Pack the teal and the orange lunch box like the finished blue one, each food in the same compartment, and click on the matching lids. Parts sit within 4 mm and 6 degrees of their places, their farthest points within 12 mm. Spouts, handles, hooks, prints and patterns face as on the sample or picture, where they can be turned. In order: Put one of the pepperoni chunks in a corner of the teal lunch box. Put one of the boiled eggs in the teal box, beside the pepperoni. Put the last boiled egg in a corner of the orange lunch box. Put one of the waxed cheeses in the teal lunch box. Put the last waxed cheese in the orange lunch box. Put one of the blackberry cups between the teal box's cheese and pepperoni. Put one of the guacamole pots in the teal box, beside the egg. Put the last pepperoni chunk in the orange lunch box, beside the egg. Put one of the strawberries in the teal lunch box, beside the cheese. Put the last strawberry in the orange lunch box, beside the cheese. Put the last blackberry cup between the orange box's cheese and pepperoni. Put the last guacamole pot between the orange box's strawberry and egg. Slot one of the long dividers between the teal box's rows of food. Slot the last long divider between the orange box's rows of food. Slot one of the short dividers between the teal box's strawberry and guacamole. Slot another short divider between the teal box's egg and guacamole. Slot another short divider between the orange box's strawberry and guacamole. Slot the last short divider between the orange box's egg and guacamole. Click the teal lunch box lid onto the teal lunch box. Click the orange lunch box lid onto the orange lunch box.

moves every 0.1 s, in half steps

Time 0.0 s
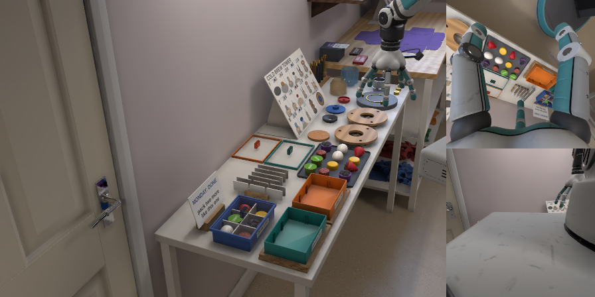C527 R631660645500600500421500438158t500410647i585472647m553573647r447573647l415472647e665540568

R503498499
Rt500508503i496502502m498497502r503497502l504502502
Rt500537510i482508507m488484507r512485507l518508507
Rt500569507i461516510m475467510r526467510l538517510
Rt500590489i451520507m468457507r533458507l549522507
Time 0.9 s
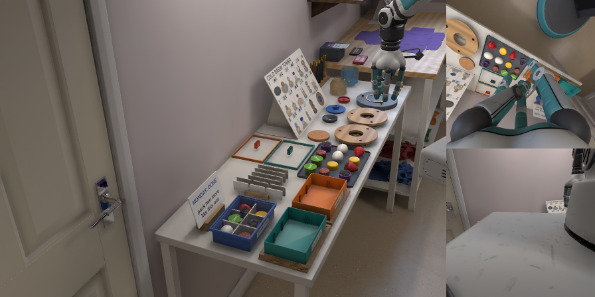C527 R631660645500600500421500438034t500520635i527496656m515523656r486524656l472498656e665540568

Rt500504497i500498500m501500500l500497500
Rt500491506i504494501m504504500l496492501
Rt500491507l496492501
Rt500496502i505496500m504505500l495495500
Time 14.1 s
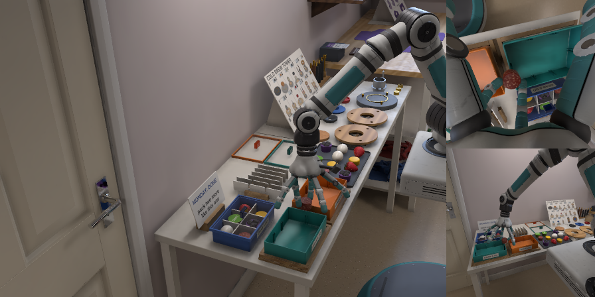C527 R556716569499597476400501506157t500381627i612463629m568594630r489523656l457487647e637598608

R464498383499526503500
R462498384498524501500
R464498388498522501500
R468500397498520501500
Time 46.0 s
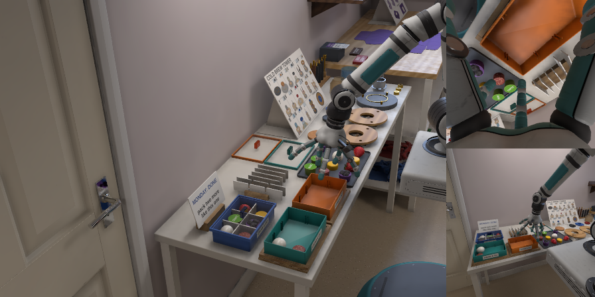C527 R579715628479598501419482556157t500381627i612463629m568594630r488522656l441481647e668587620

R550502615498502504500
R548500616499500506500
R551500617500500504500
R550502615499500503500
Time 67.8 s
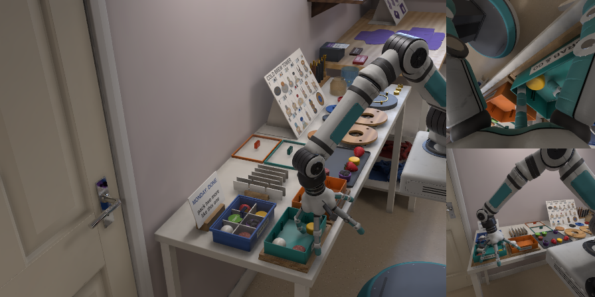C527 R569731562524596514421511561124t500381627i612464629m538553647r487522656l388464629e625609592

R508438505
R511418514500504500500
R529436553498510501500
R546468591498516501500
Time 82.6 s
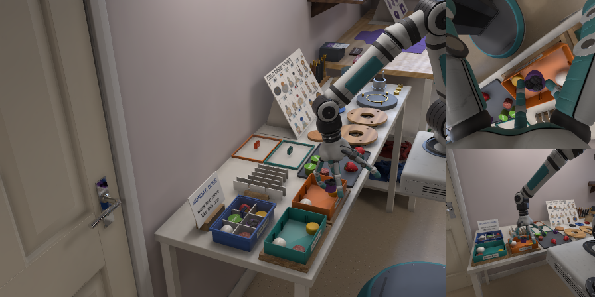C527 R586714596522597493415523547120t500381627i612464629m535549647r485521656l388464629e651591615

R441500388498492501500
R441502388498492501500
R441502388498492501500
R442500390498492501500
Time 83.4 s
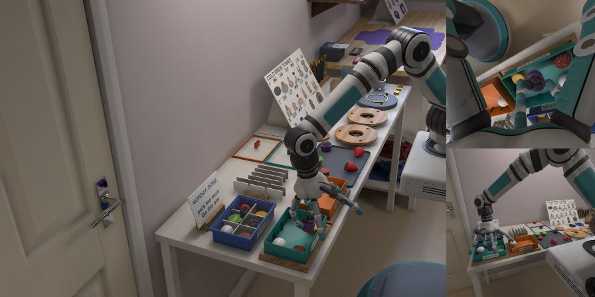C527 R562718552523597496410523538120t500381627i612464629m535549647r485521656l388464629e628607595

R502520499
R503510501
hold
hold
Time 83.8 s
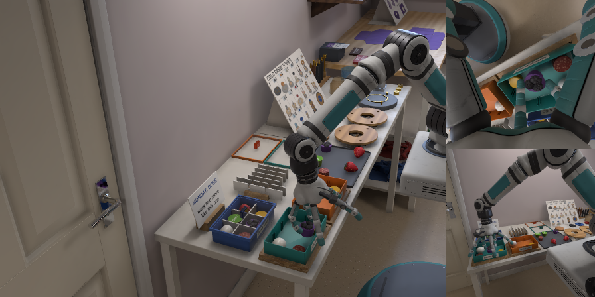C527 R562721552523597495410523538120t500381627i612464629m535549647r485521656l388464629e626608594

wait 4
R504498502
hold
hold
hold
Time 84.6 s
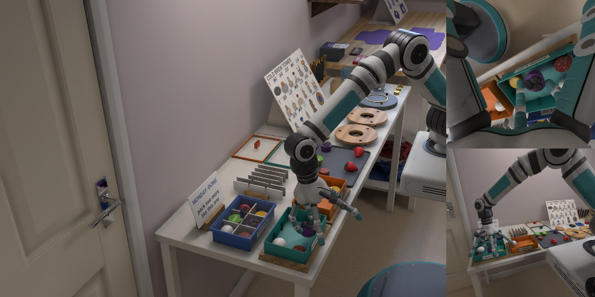C527 R562721552523597495410523538120t500381627i612464629m535549647r485521656l388464629e627608594

R500510500
R498522501
R501528502
R501528502
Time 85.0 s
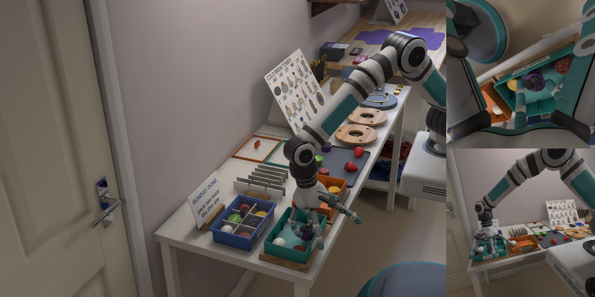C527 R562725552523597495410523538120t500381627i612464629m535549647r485521656l388464629e625609594

R504522502
R504514502
R503506501
R503500501
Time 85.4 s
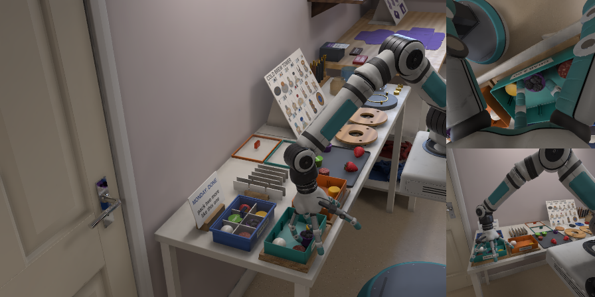C527 R562729552523597495410523538120t500381627i612464629m535549647r485521656l388464629e623611593

hold
hold
Rm506508500
Rm508511499
Rm508511499
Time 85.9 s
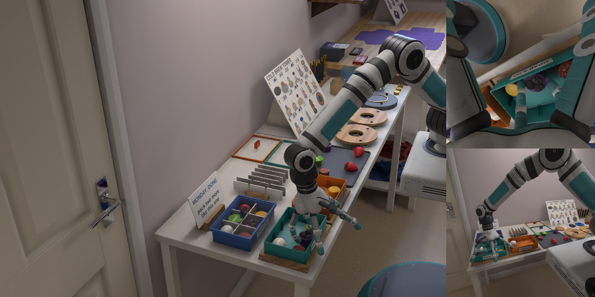C527 R562729552523597495410523538124t500381627i612464629m539555647r487522656l388464629e623611593

hold
Rm500501500
Rm499498501
hold
hold
Rm500499500
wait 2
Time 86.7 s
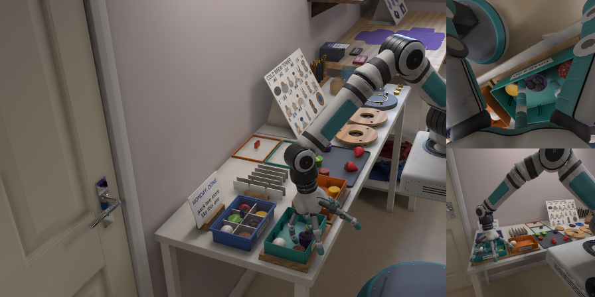C527 R562729552523597495410523538127t500381627i612464629m542558647r487522656l388464629e623611593

R503488501
R503474501
R500454496497500499500
R492442484492502498500
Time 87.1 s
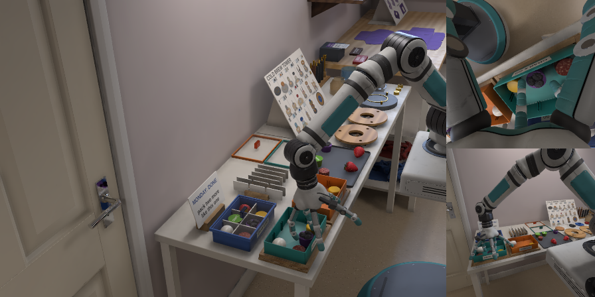C527 R562724551523597494410523538127t500381627i612464629m542558647r487522656l388464629e625609594

R475456454479502492500
R460478426468502487500
R453494419466502488500
R457496425469502489500
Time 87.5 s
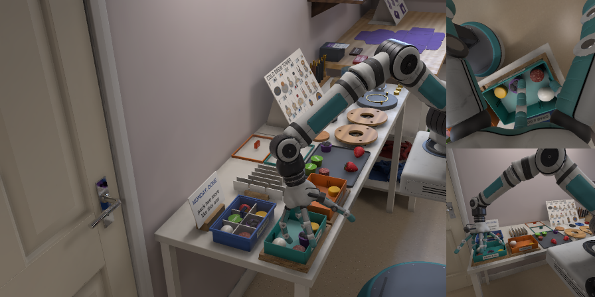C527 R554718537530592475413537533127t500381627i612464629m542558647r488522656l388464629e619615592

R471494447479502492500
R485492469
R496492486496500500500
hold
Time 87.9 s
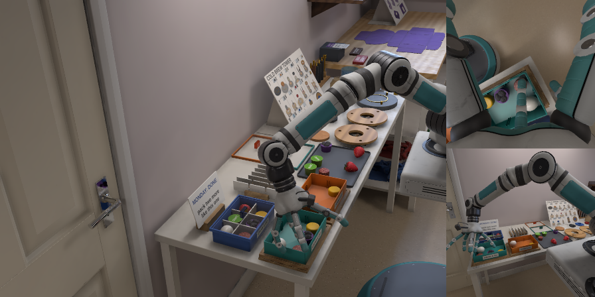C527 R549716528533588466415543530127t500381627i612463629m542558647r488522656l388464629e614621590

R501498502
hold
R503498501
hold
hold
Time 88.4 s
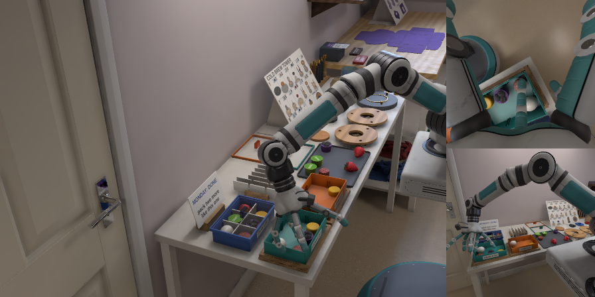C527 R549716528533588466415543529127t500381627i612464629m542558647r488522656l388464629e614621590

R501498502504508500500
R499498503508520497500
R497498502511536495500
R493498504515550493500
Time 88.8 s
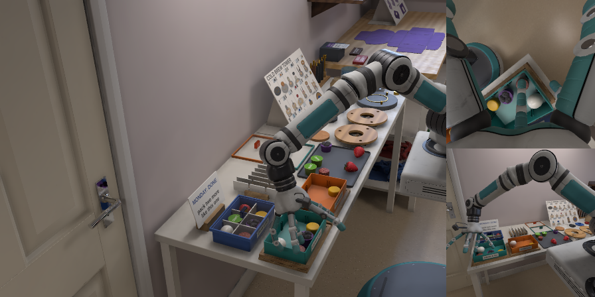C527 R548717529529590466424543549127t500381627i612464629m542558647r488522656l388464629e615620590

R493498504515560490500
R493500504517564489500
R493500504515564490500
R495498503512564490500
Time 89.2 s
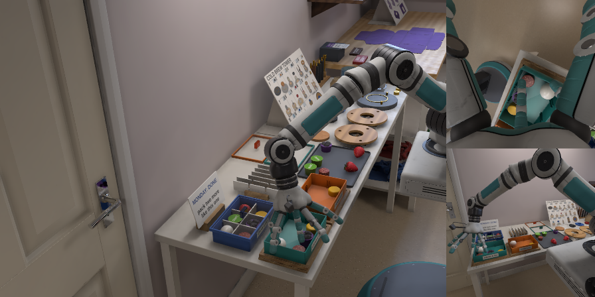C527 R546717529519592465461540583127t500381627i612464629m542558647r488522656l388464629e617617591

R495498503512564490500
R495500503510566489500
R495500503508566490500
R493498504508566490500
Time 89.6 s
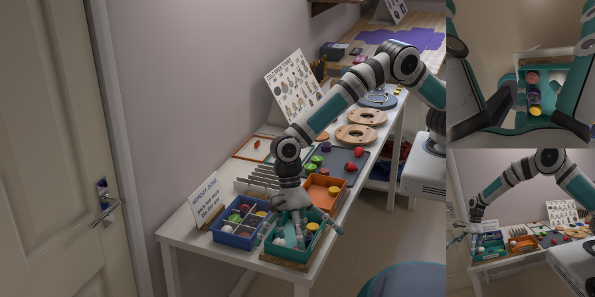C527 R544718530509593465510534593127t500381627i612464629m542558647r488522656l388464629e620614592

R493500504505566490500
R495502503502564489500
R498508504501562490500
R499514503499556491500
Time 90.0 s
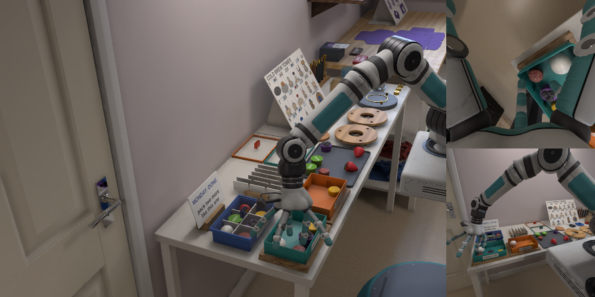C527 R542719531500593464555530578127t500381627i612464629m542558647r488522656l388464629e622612593

R501528502500534496500
R501542502
R503538501
R503524501500500500500
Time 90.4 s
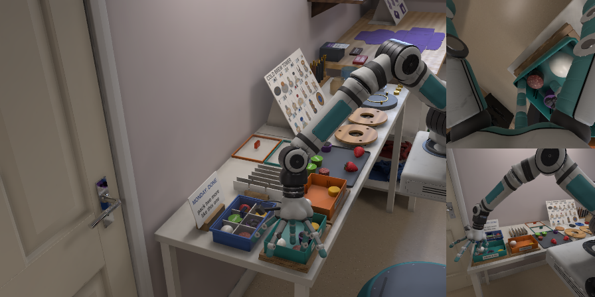C527 R542727531498593465563529572127t500381627i612464629m542558647r488522656l388464629e621614592

R502510503
hold
R500498504
R500498504
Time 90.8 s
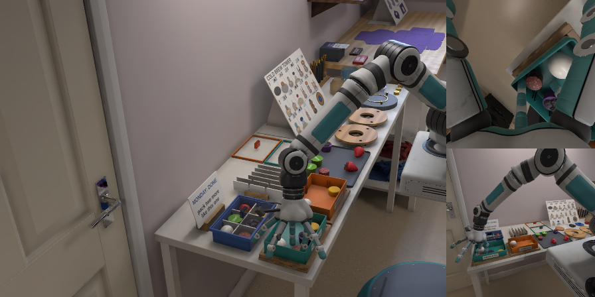C527 R541728531498593465563529572127t500381627i612464629m542558647r488522656l388464629e620614592

hold
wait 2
R503496498
R503486498
R504472500
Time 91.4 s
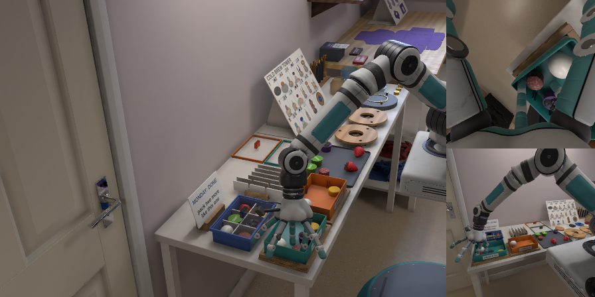C527 R541728531498593465563529572127t500381627i612464629m542558647r488522656l388464629e620614592

R503450501
R503436501
R503442501
R503460501
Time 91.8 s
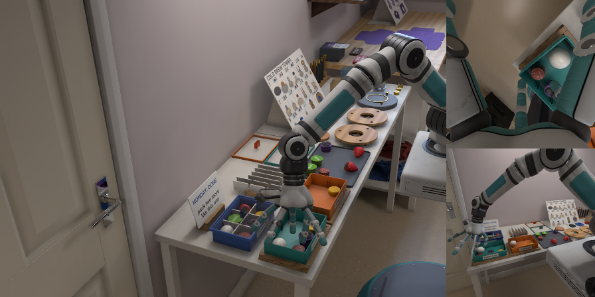C527 R542716531497593465563529572127t500381627i612464629m542558647r488522656l388464629e624610594

R502478499
R503490501
hold
hold
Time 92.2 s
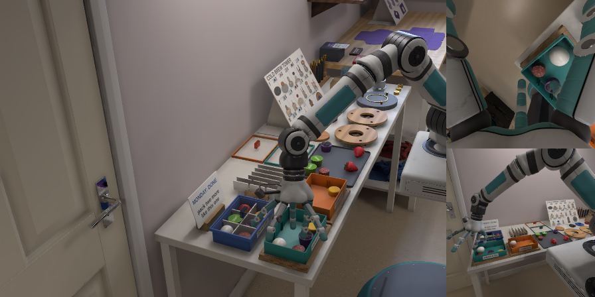C527 R542713531498593465563529572127t500381627i612464629m542558647r488522656l388464629e625609594

hold
R505498516
R510498534501502502500
R515498564
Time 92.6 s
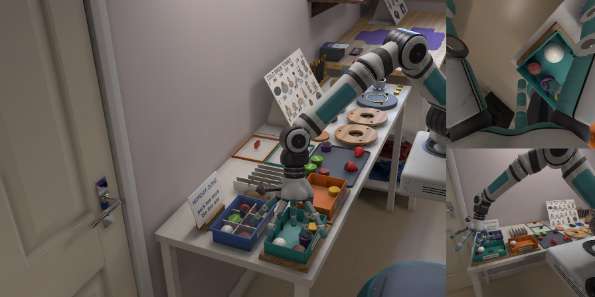C527 R543713536497594465564529571127t500381627i612463629m542558647r488522656l388464629e626607596

R522500590503504501500
R527500606506506501500
R529500612506506501500
R528500615506506501500
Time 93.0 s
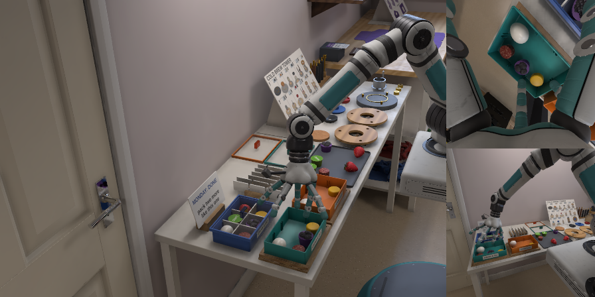C527 R548714560494594468567528569127t500381627i612464629m542558647r488522656l388464629e633600605

R527502613506506501500
R527502613508506502500
R528500615508506502500
R528500615506506501500
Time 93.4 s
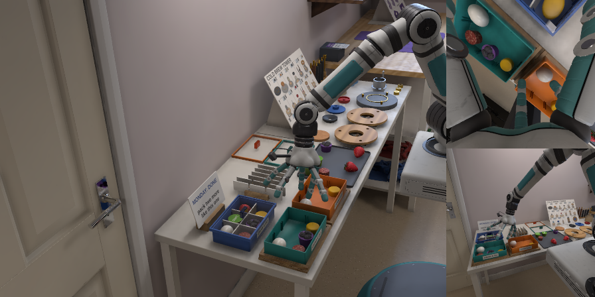C527 R554715585491596472569526567127t500381627i612464629m542558647r488522656l388464629e640595614

R528500615506506501500
R527500613507506503500
R527502613508506502500
R528502615508508502500
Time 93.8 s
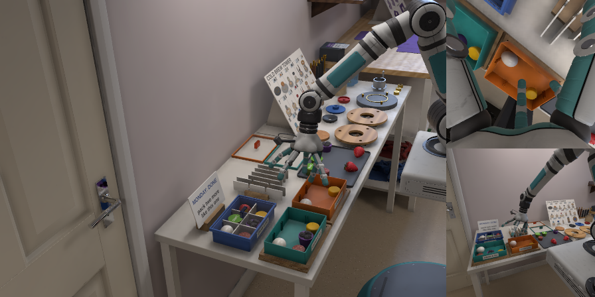C527 R559715611489597477572524565127t500381627i612464629m542558647r488522656l388464629e646593621

R528500615507508503500
R527500613506506501500
R527502613506506501500
R524506608506506501500
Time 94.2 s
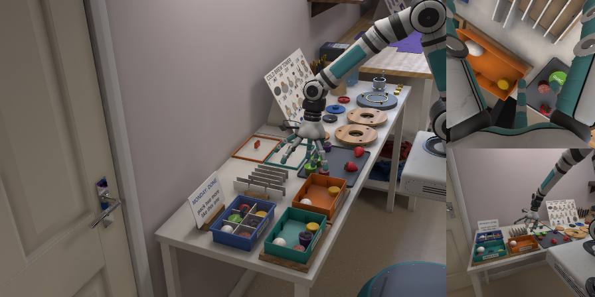C527 R565716636486597480575523562127t500381627i612464629m542558647r488522656l388464629e650591627

R522510595506504501500
R515516561
R508518531
R503512512
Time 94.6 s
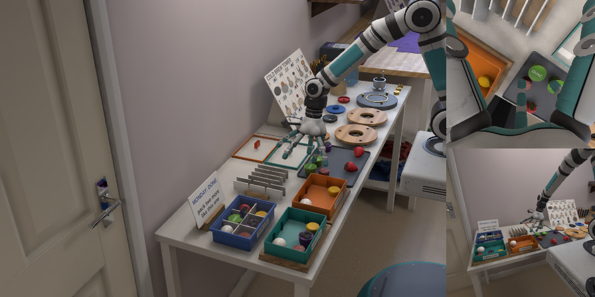C527 R567720648485597482576523561127t500381627i612464629m542558647r488522656l388464629e649592631

R502506503
hold
hold
hold
R503510498499502503500
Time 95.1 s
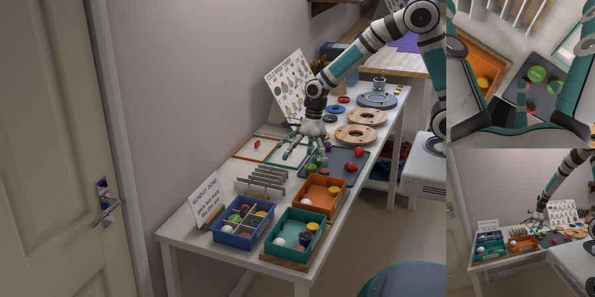C527 R567721648485597483576522561127t500381627i612464629m542558647r488522656l388464629e648593631

R503526498
R503536501
R503538501
R503532501
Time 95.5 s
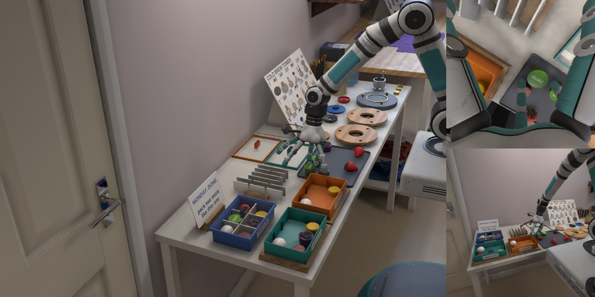C527 R568728648484597482576523560127t500381627i612464629m542558647r488522656l388464629e644594633

R503522501
R503510501
hold
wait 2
Rm495493500
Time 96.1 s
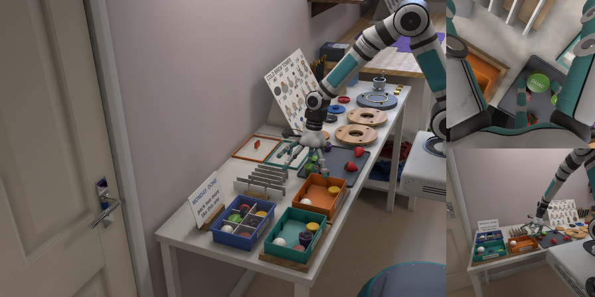C527 R568731648484597482576523560127t500381627i612464629m542558647r488522656l388464629e642595634

hold
Rm495493500
hold
Rm496495500
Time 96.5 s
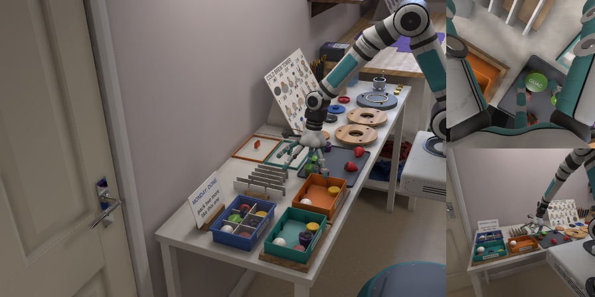C527 R568731648484597482576523560122t500381627i612464629m538551647r487521656l388464629e642595634

Rm495494499
Rm494493499
Rm494494499
Rm495496500
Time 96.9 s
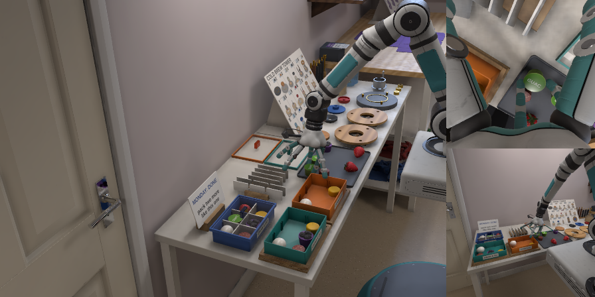C527 R568731648484597482576523560119t500381627i612464629m535547646r485520656l388464629e642595634

Rm496498501
hold
hold
R503484501
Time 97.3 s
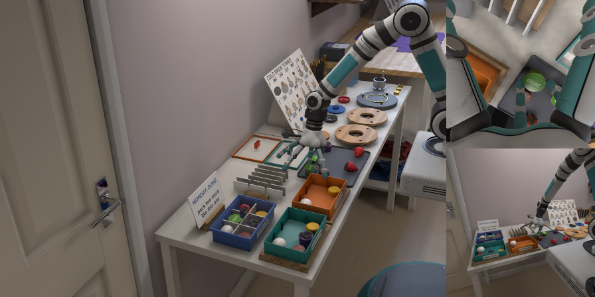C527 R568731648484597482576523560119t500381627i612464629m535548647r485520656l388464629e642595634

R502464499
R501436497
R496418486
R485436450
